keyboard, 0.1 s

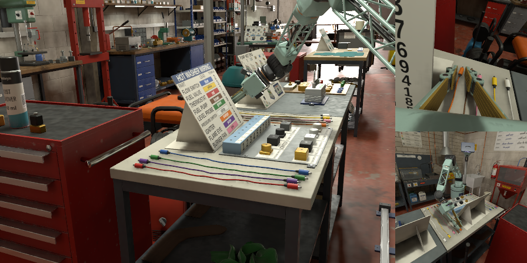R 87 417 1765, -76 62 17, 22 0 97, 26. Base. Camera 1315, -1 28 96, 100 3 0

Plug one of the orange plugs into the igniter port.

> a1 f3
